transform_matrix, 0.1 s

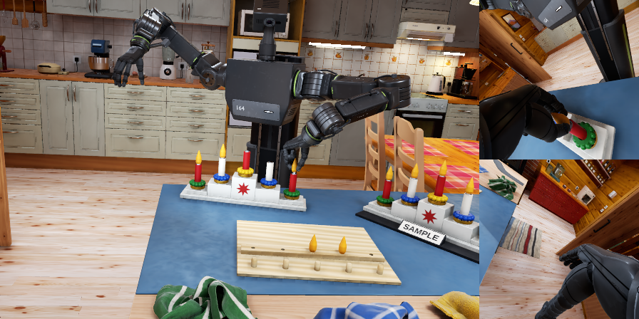R 494 -282 336, 0 0 -100, 100 0 0, 81, tips 13 -10 103, 18 89 104, 3 90 105, -11 90 102, -24 88 86. L 392 254 130, -7 -4 -100, 33 94 -6, 10, tips 13 -28 104, 20 -51 106, 5 -51 105, -8 -35 47, -18 -35 43. Base. Camera 1595 601 480, -88 -39 -26, -42 90 7
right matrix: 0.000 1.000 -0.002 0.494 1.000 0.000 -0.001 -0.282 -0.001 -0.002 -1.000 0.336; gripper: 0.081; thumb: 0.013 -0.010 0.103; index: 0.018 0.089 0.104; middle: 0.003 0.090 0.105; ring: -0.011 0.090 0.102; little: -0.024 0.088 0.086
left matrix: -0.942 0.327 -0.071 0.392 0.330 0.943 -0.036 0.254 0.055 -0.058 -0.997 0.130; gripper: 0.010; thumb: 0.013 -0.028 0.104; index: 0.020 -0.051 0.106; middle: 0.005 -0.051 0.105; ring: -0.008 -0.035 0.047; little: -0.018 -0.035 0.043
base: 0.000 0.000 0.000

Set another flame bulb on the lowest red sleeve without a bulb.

right matrix: 0.000 1.000 -0.001 0.494 1.000 0.000 0.000 -0.282 0.000 -0.001 -1.000 0.336
left matrix: -0.671 0.736 -0.085 0.393 0.739 0.673 -0.004 0.253 0.055 -0.066 -0.996 0.129; gripper: 0.000; thumb: 0.014 -0.043 0.100; index: 0.019 -0.043 0.103; middle: 0.005 -0.045 0.102; ring: -0.008 -0.035 0.048
